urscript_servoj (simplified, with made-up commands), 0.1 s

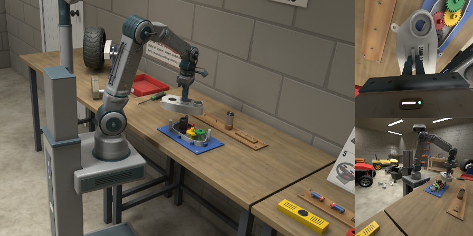R joints 13 11 29 112 -5 60 67, 467 96 145, -1 1 -100, -75 -66 0, 7. Torso joints 448. Base. Camera -498 -1463 888, 47 78 -42, 87 -48 7
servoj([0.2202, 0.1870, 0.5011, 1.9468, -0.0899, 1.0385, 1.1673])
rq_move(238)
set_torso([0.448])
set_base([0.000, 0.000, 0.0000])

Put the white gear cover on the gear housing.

servoj([0.2701, 0.2089, 0.4117, 1.9162, -0.0921, 1.0450, 1.2934])
rq_move(255)
set_base([0.000, 0.000, 0.0003])
